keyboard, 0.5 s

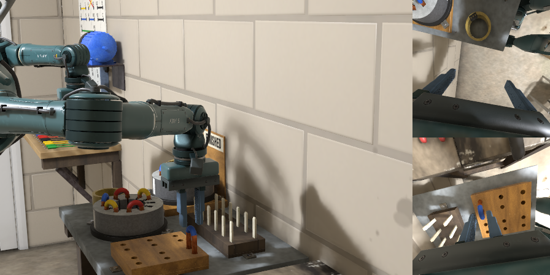R -38 419 1214, 0 100 -1, -92 0 -40, 24. L -357 320 1705, 1 100 1, -92 2 -40, 110. Base. Camera 1367, 0 20 98, 100 2 0

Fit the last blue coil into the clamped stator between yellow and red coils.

R> f13
